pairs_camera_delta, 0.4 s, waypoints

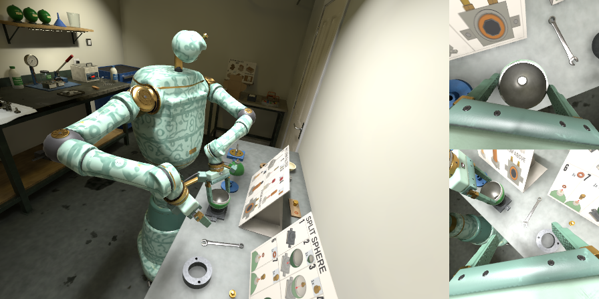R -93 203 692, 31 60 74, 65 44 -62, 110. L -23 203 955, 9 96 26, -70 25 -67, 99. Base. Camera 733, 14 -87 -47

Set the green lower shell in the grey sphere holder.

R: position x=+0 y=+0 z=+0 | L: position x=-1 y=+5 z=+3 rotation rx=-0.2 ry=+0.1 rz=+0.0 grip=-10 | base forward=+0 left=+1 turn_left=+0.0
